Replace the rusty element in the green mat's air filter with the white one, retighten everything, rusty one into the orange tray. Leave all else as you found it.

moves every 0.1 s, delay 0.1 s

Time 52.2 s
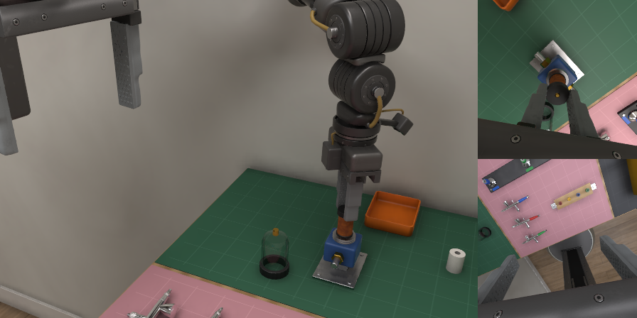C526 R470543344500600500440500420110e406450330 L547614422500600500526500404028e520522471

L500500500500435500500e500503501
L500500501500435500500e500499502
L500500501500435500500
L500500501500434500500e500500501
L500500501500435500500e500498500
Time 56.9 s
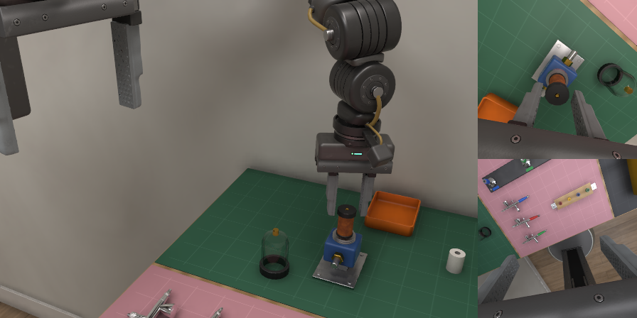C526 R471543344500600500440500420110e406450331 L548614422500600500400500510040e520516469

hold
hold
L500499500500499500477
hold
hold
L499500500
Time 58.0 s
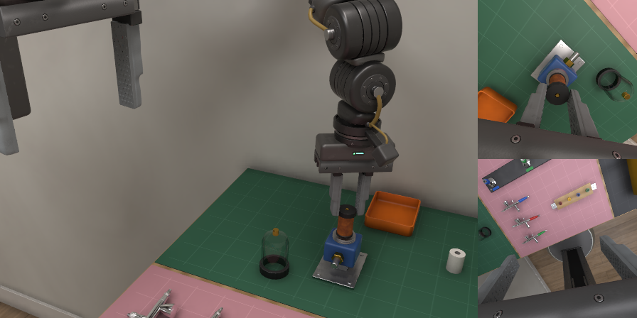C526 R471543344500600500440500420110e406450331 L548613422500600500401500484029e520517470

L500500500500434500500
L500500500500435500500
L500500500500436500500e500506502
L500500500500435500500
L500500500500435500500e500498499
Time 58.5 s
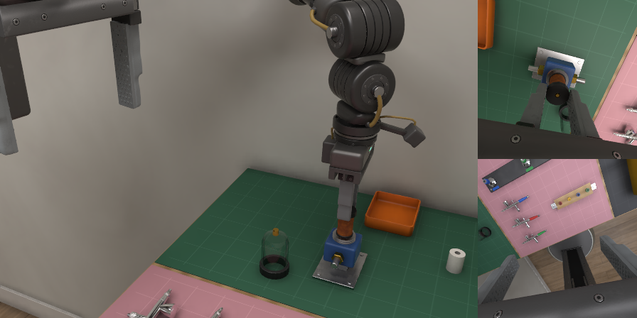C526 R470543344500600500440500420110e406450331 L548613422500600500471500404029e520522471

L500500500500435500500
L500500500500434500500e500500499
L500500500500435500500e500499500
L500500501499435500500
L500500501499435500500e499501502
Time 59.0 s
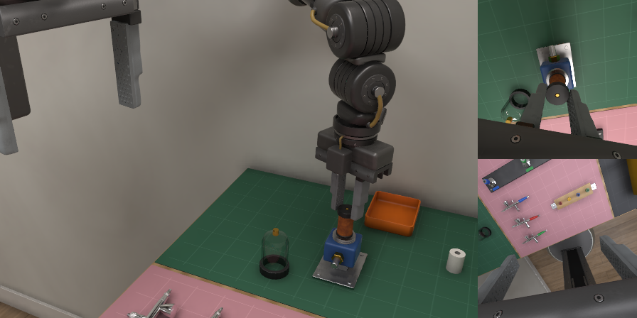C526 R470543344500600500440500420110e406450331 L548613422500600500574500432029e520522471

L500500501500434500500e500497499
L500500501500435500500
L499500501500434500500e500500501
Re500500500 L499500501500435500500e500499500
L499500501500435500500
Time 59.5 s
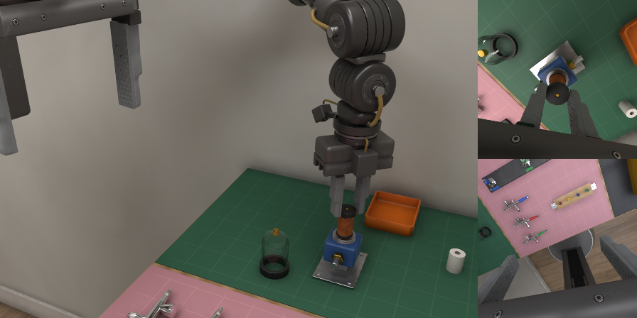C526 R470543344500600500440500420110e406450331 L548613422500600500593500537029e520522471

L499500501500435500500
L499500501500434501500e500504501
L499500501500438501500
L499500500500458500500
L499500500500481500500
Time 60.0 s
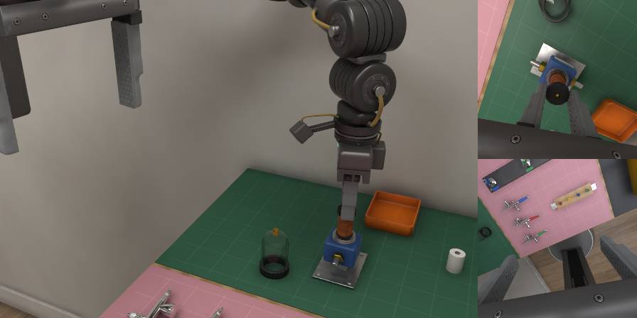C526 R471543344500600500440500420110e406450331 L548613422500600500508500600029e520523471

hold
hold
L499500500500501500511
hold
hold
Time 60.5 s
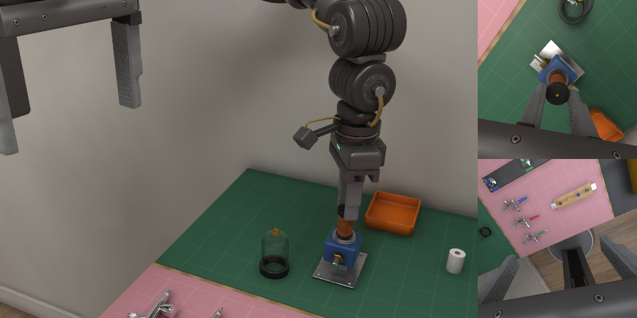C526 R471543344500600500440500420110e406450331 L548613422500600500491500600029e520524472

hold
L500500500500503500500
L500500500500522500500
L500499500500545500500
L500499500500560500500e500493499
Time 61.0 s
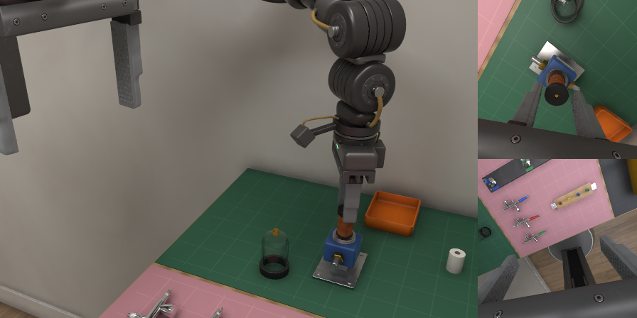C526 R470543344500600500440500420110e406450331 L548613422500600500510500599040e520524472

L500499500500565500500
L500500499500566500500
L499500499500565500500e500491497
L500500500500565500500
L500499500500565500500
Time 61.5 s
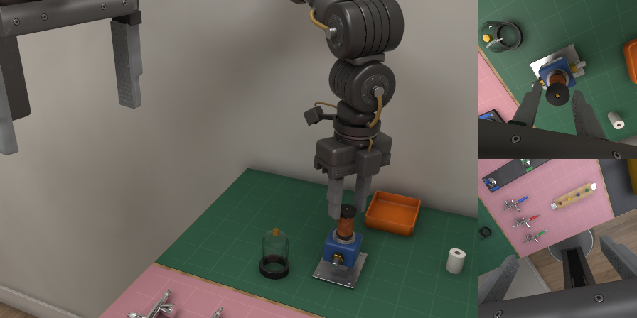C526 R470543344500600500440500420110e406450331 L548613422500600500593500536040e520521471

L499499500500565500500
L500500500500565499500e500490498
L500500500500565499500
L500500500500565500500
L499500500500564500500e500500500
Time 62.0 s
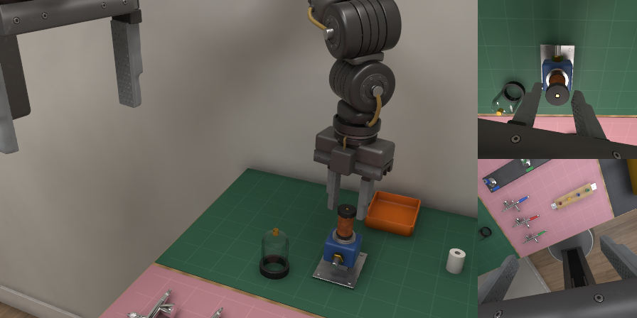C526 R471543344500600500440500420110e406450331 L548613422500600500572500431040e520516469

L500500500500564500500
L500500500500565499500e500501500
L500500500500565499500
L499499500500565500500
L500499500500565500500e500502501
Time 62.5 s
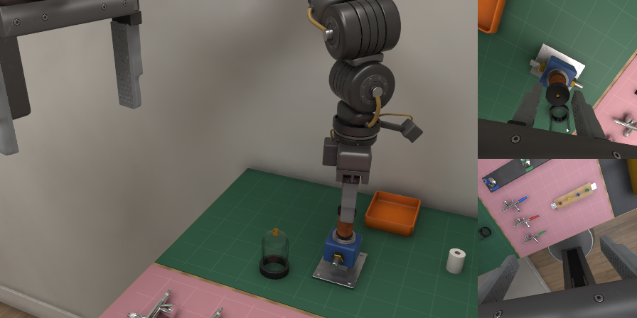C526 R470543344500600500440500420110e406450331 L548613422500600500470500405040e520516469

L500499500500565500500
L500500500500562500500e500504503
L500500500500543500500
hold
L500500500500504500500
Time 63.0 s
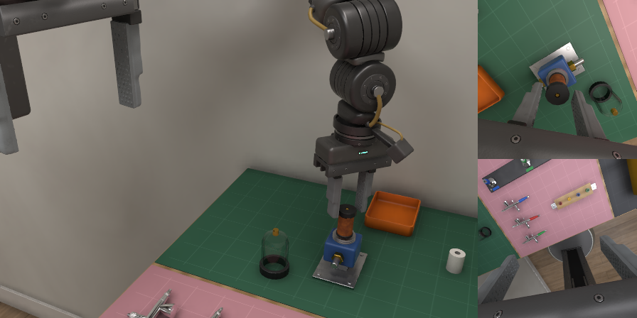C526 R471543344500600500440500420110e406450331 L548613422500600500406500467040e520517469

hold
hold
L499500500500500500477
hold
hold
hold
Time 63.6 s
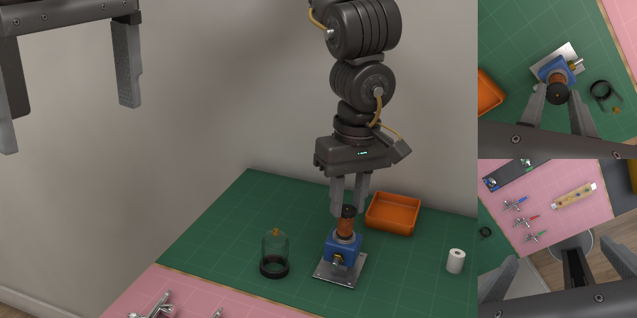C526 R470543344500600500440500420110e406450331 L548613422500600500405500468028e520517469

L500499500500489500500
L500499499500465500500
L500499499500445500500
L500499500500437500500
L500499500500436500500
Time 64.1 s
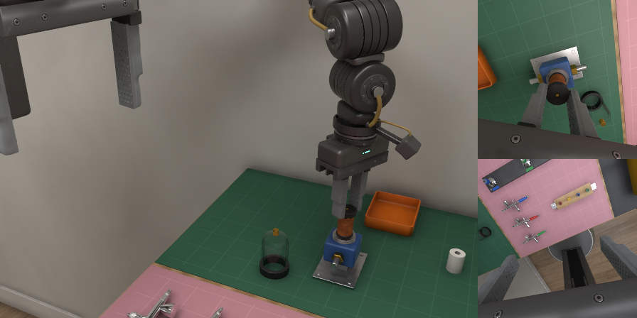C526 R470543344500600500440500420110e406450331 L547613422500600500426500433028e520518470

L500499500500434500500
L500499500500434500500e500504503
L500499500500435500500
L500499500500436500500e500499500
L500499500500435500500
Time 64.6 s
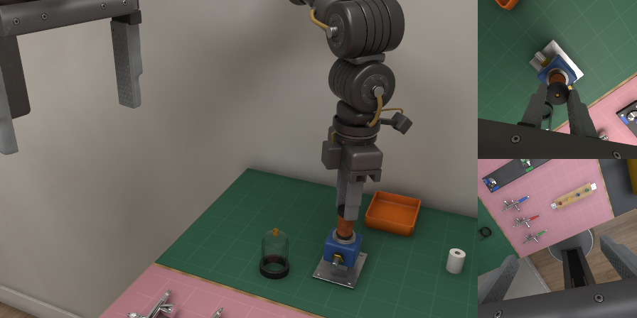C526 R470543344500600500440500420110e406450331 L547613422500600500527500404028e520522471

L500499501500435500500e499498498
L500499501500435500500e500496500
L500499501500435500500
L500499501500435500500e500500500
L499499501500435500500e500498500
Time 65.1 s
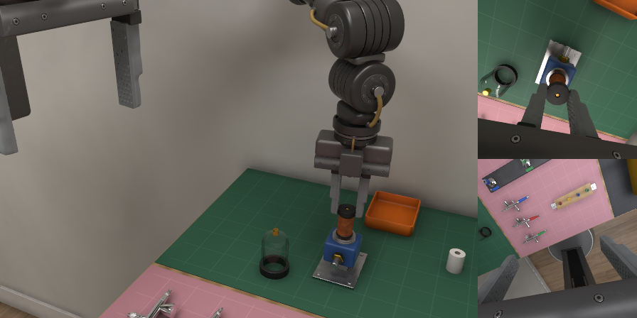C526 R471543344500600500440500420110e406450331 L548613422500600500599500483028e520522471

L499499501500435500500
L499499501500435501500e500500500
L499498501499435501500e500496502
Re500500500 L499497501499435500500
L499497501500435500500
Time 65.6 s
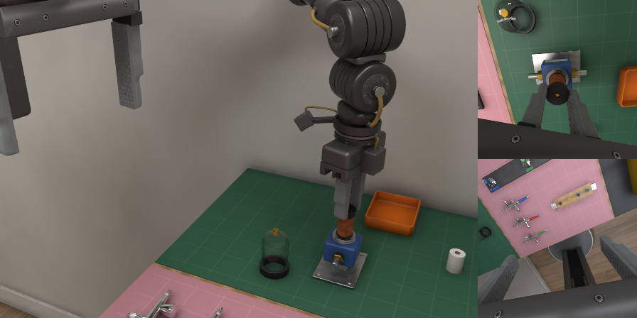C526 R471543344500600500440500420110e406450331 L548613422500600500559500581028e520521471

L499499500500446500500e500503502
L499498500500470501500
hold
L499499500500499500500
hold
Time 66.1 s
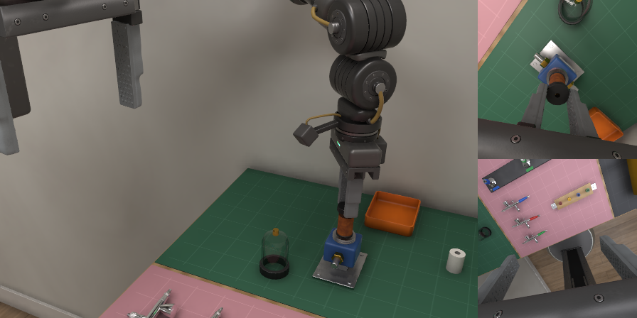C526 R471543344500600500440500420110e406450331 L548612422500600500491500600028e520522472

L499499500
L499493500
L499486499500501500500
L501483495500504500500e500484496
L503485490500507500500
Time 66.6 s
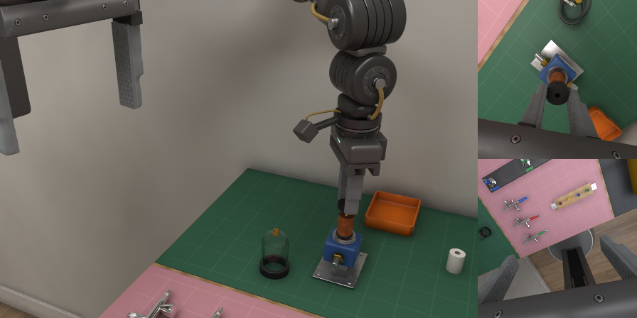C526 R471543344500600500440500420110e406450331 L548610422500600500492500600028e520521472

L508491478501512500500
L511498467501515500500
L514504459500519500500
L515506458500521500500
L513509465500522500500
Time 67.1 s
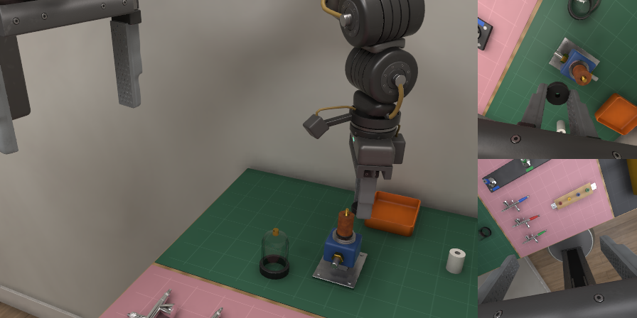C526 R470543344500600500440500420110e406450331 L552606410500600500513500599028e522517459

L508514475500522499500
L505524486499522499500
L502533494499521499500
L501544499500519500500
L500550500500517500500
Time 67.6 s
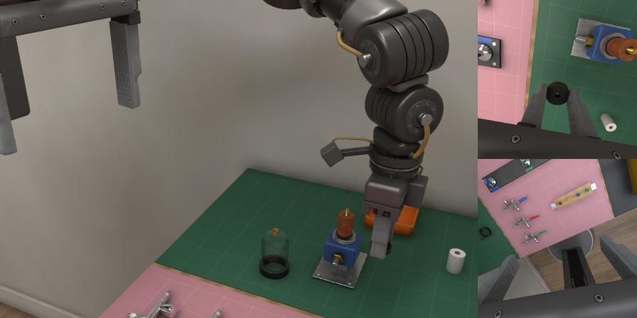C526 R470543344500600500440500420110e406450331 L556616399500600500549500587028e523522444

L500548499500512500500
L500542499500508499500
L500530500
L500520500
L500510500499500500500
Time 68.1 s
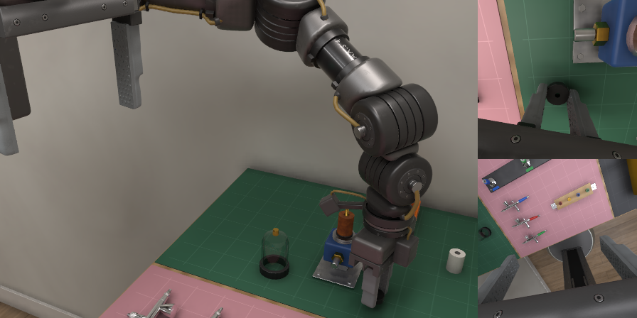C526 R471543344500600500440500420110e406450331 L556638398500600501565500576028e522536438

hold
hold
L499500500500500500516
hold
hold
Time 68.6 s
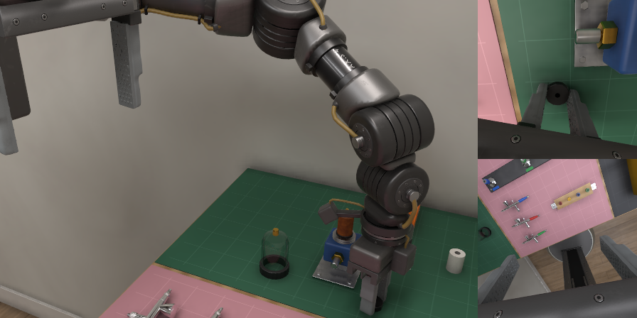C526 R470543344500600500440500420110e406450331 L556640398500600500565500576028e522538438

hold
L500498500
L500489500500501500500
L500477500500504500500e503481504
L500463500500511500500e504470506
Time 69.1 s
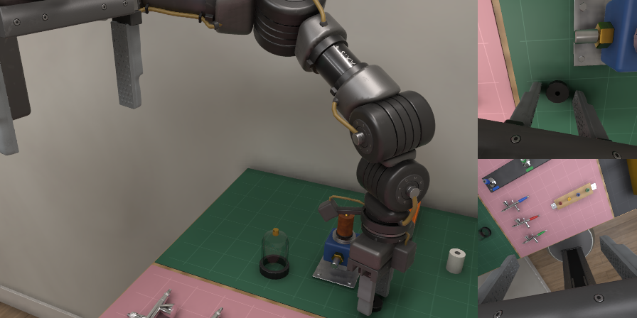C526 R471543344500600500440500420110e406450331 L556638398500600500566500575044e522537439

L500451500500520500500e503462509
L500445500502531501500e501460504
L499445502504540502500e499463500
L498454505506547502500
L496466511509551502500
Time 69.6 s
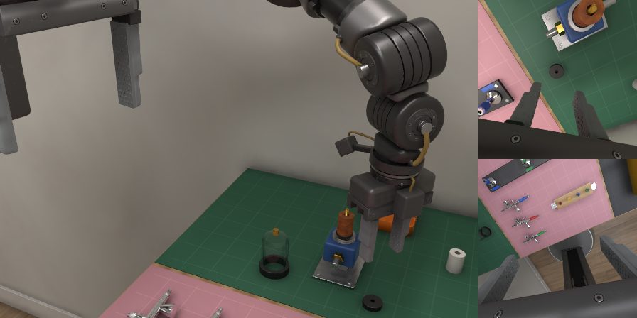C526 R470543344500600500440500420110e406450331 L556614399499600502593500536044e523519441

L493479522511555500500
L489486533512557498500
L486491543512557496500e498482534
L485493545511555494500e497486544
L488500538509550493500e498500545
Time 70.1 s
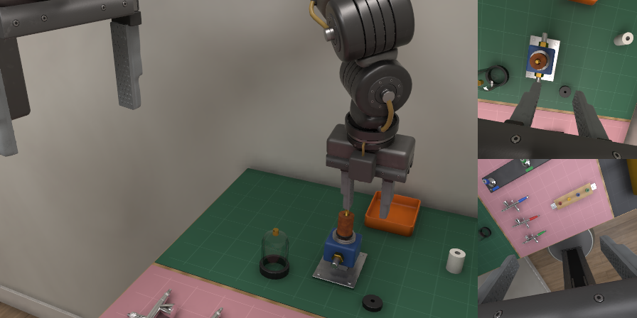C526 R470543344500600500440500420110e406450331 L551605413513598517583499445044e521507447

L492508525507543493500e499510536
L496521512505534494500e501522526
L499532504503526496500e502531519
L501534500501515498500e502532512
L501529500e502526504
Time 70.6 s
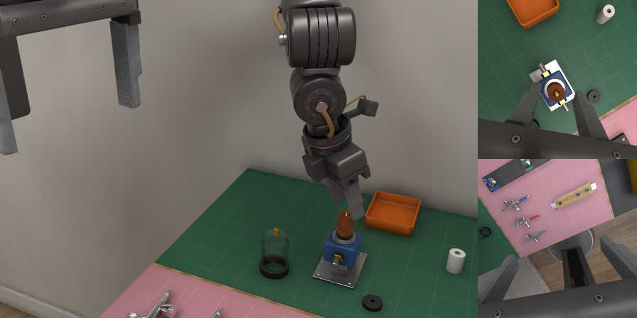C526 R470543344500600500440500420110e406450331 L548613422532594512535500406044e521513464

L500517500
L499506500500500500500
hold
hold
hold
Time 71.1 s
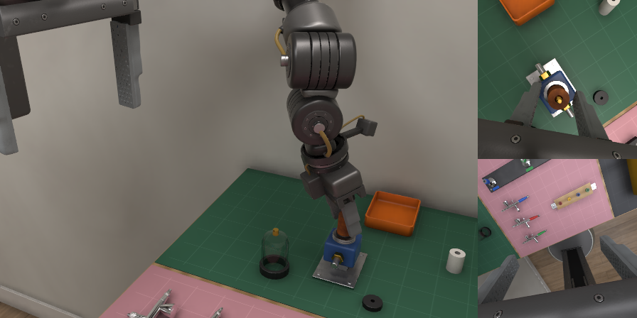C526 R470543344500600500440500420110e406450331 L548619422533594511532500405044e521520464

L500500500500500500476
hold
hold
hold
hold
hold
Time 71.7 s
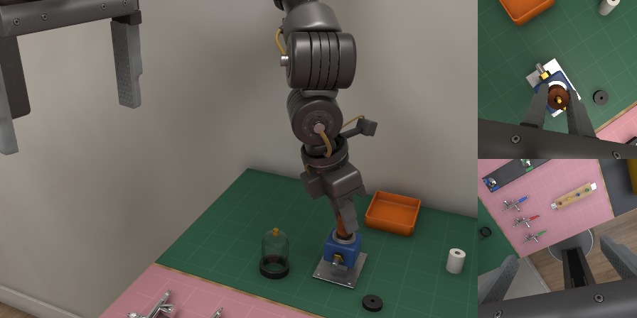C526 R470543344500600500440500420110e406450331 L548619422533594511532500405024e521520464

L500495500
L500485500500500500494
L500473500500498500500
L500465501500496500500
L502465503500494500500
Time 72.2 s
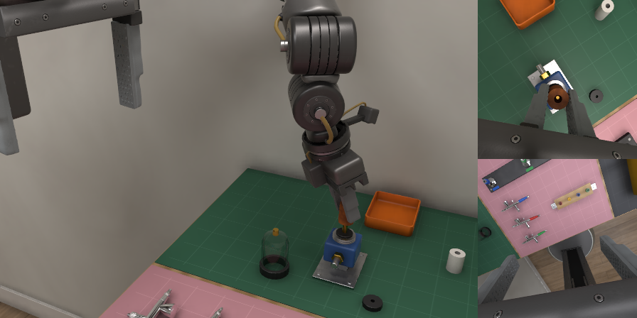C526 R471543344500600500440500420110e406450331 L549612422532594512534500406024e521517466

L506475508500492500500
L512489515500490500500
L519503524500489500500
L526512531500488500500e498506512
L531516537500488500500
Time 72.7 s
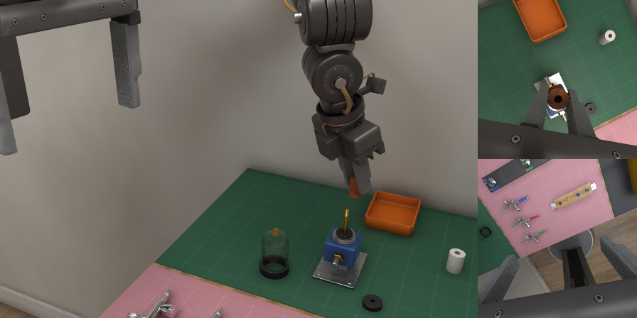C526 R470543344500600500440500420110e406450331 L554605430530594516548500412024e520513469

L534517540500487500500
L534518542500487500500
L534518541500489499500
L532518539500490499500
L528518534500491499500
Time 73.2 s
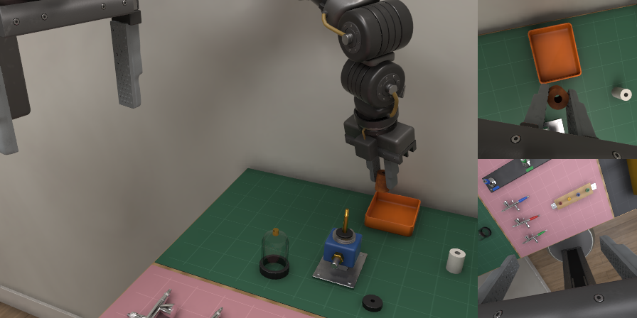C526 R470543344500600500440500420110e406450331 L571614450525594522565500424024e519519475

L520520525500493500500e502519497
Re500500501 L512523514501496500500e501523496
L505525506501498500500e501522494
L501521501500499499500e501516496
L500512499
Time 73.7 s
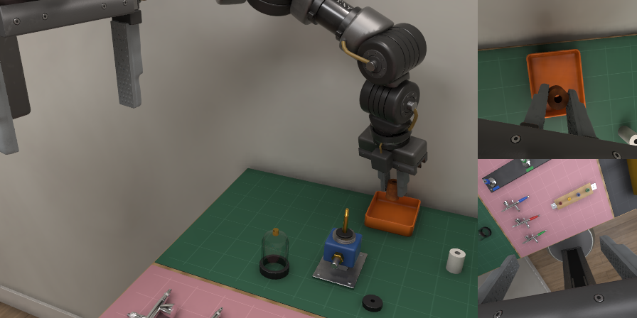C526 R471543344500600500440500420110e406450331 L578625459523594525572501431024e520529473

hold
hold
L499499500
L500501500
L500509500
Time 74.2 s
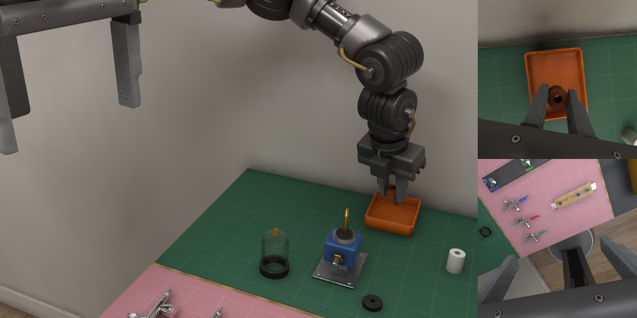C526 R470543344500600500440500420110e406450331 L578627459524594524572500431024e520531473

L500519500
L499523500
L500521500
L500512500
hold
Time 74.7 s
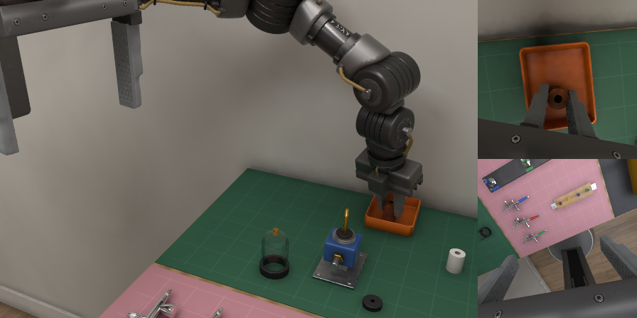C526 R471543344500600500440500420110e406450331 L578636459524594525572500431024e520535470

L499500499
hold
hold
L500500500500500500524
hold
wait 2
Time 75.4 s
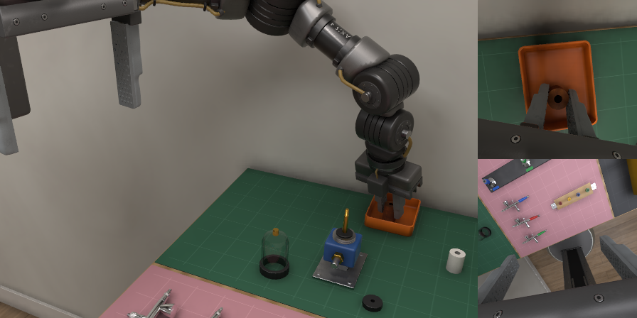C526 R470543344500600500440500420110e406450331 L578636458524594524572500431026e520536470

hold
hold
L499495500
L500485500500501500500
L501474499501504500500
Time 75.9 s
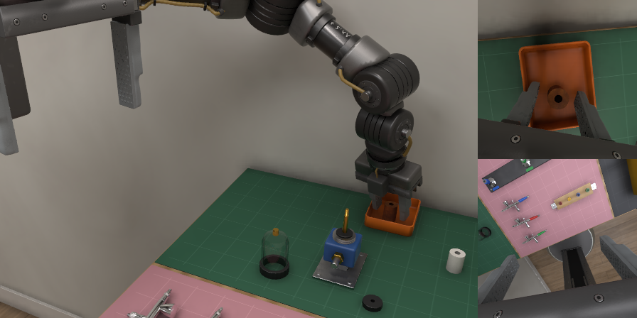C526 R471543344500600500440500420110e406450331 L578635459524594524572500431048e520536470

L502468497501510499500
L505471491502515497500
L510480483504520495500
L515489472505524493500
L521495459504526492500e504497485
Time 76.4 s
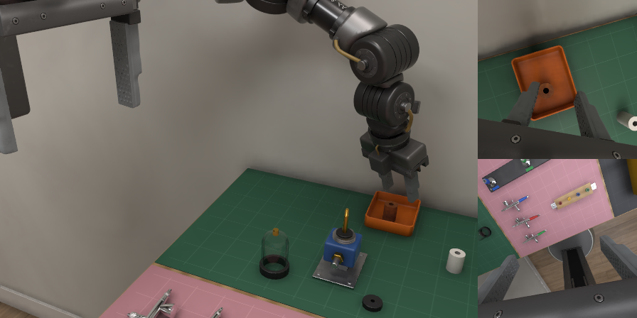C526 R470543344500600500440500420110e406450331 L581623454534592521554500416048e519528475

L525498451504526491500e506498476
L527498446503524491500
L526498447502521491500
L523499453501516492500e503513476
L518503464501511494500
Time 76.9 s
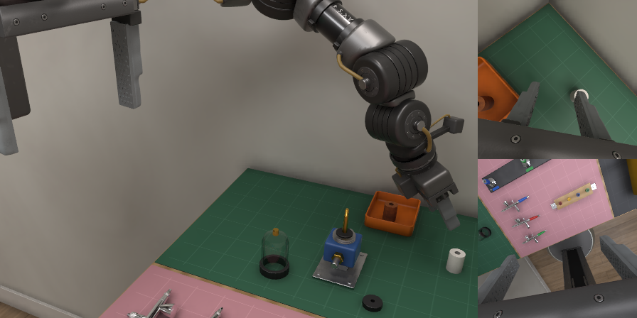C526 R470543344500600500440500420110e406450331 L594622430553584509516500401048e522528463

L511508479
L505510489
L501506496499500499500
hold
hold
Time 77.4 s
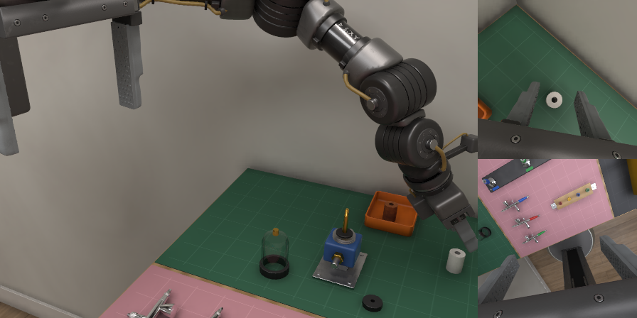C526 R471543344500600500440500420110e406449331 L598625421557582505509500400048e522534456

hold
L500507500
L500515499
L499523499
L499525499
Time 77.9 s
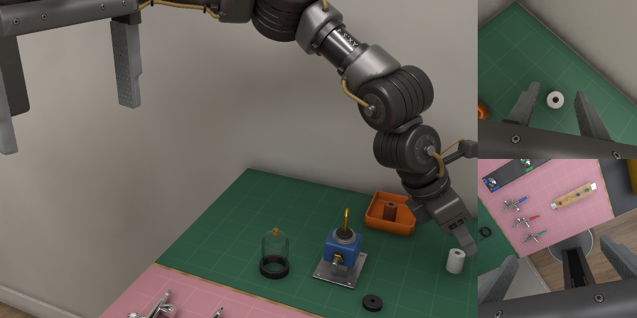C526 R470543344500600500440500420110e406449331 L598629421557582505509500400048e522535455

L499521499
L499514499
L499507499
hold
hold
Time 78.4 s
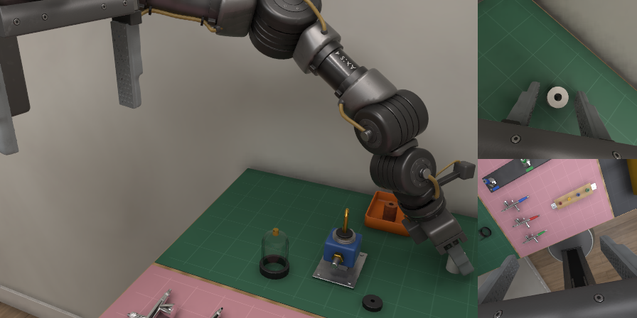C526 R470543344500600500440500420110e406449331 L597637421557582505509500400048e521542452

hold
L500500500500500500471
hold
hold
hold
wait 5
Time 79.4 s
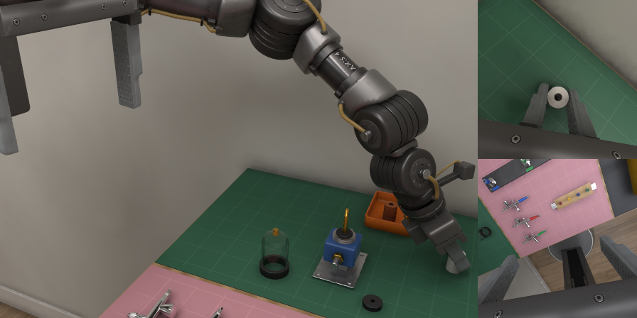C526 R470543344500600500440500420110e406449331 L597637421557582505509500400023e521542452

hold
L500493500
L500482500
L496472500
L490466500
L479464501
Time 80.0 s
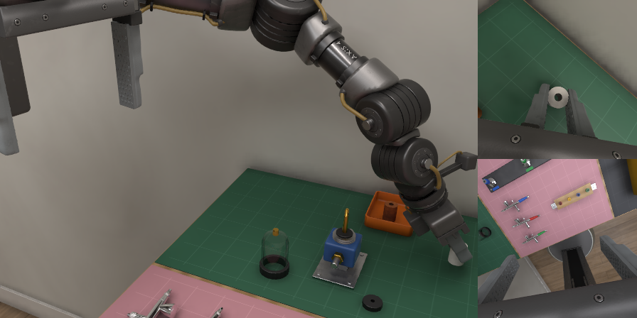C526 R471543344500600500440500420110e406449331 L597631421557582505509500400023e522538455

L467465502
L458467502e497473527
L453467502
L451466501501499501500
L450466501
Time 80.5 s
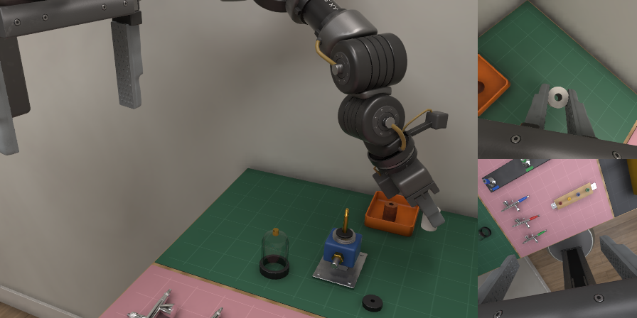C526 R471543344500600500440500420110e406450331 L581614421558582505509499400023e521525468

L449472501
L448480502500499500500e499485502
L452490502e501485493
L461500501e502488488
L474508501
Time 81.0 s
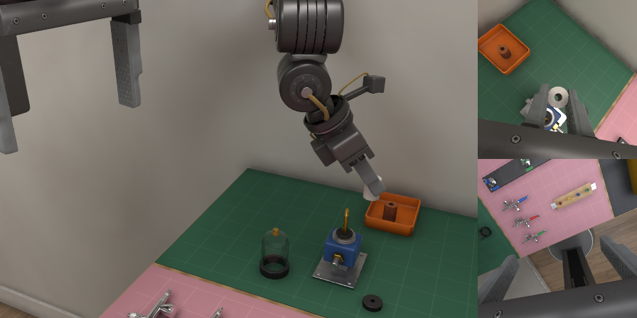C526 R470543344500600500440500420110e406449331 L556601422558582505510499401023e520516472

L487513500
L496513500
hold
hold
hold
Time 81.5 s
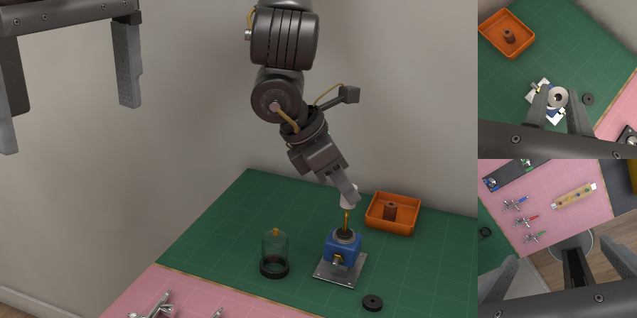C526 R471543344500600500440500420110e406449331 L549606422557582506510500401023e521517469

hold
hold
L500504500
L500509500
L500512500
